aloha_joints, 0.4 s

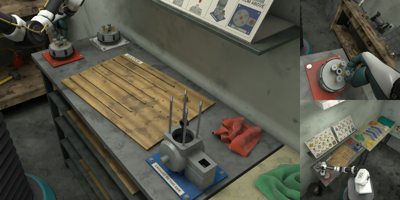R joints 37 18 72 53 -102 -74, 531 -272 98, 0 0 -100, 20 98 0, 14, tips 15 30 125, 24 59 126, 6 59 125, -10 41 66, -21 40 59. Torso joints 449. Base. Camera -761 -871 759, 78 10 -61, 13 -99 0
[0.639, 0.322, 1.259, 0.930, -1.777, -1.289, 0.14, 0.015, 0.030, 0.125, 0.024, 0.059, 0.126, 0.006, 0.059, 0.125, -0.010, 0.041, 0.066, -0.021, 0.040, 0.059, 0.449, 0.000, 0.000, 0.000]

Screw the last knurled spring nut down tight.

[0.380, 0.297, 1.640, 0.636, -1.459, -0.517, 0.00, 0.017, 0.045, 0.120, 0.023, 0.052, 0.123, 0.006, 0.054, 0.122, -0.010, 0.041, 0.063, -0.021, 0.040, 0.056, 0.449, 0.000, 0.000, 0.000]
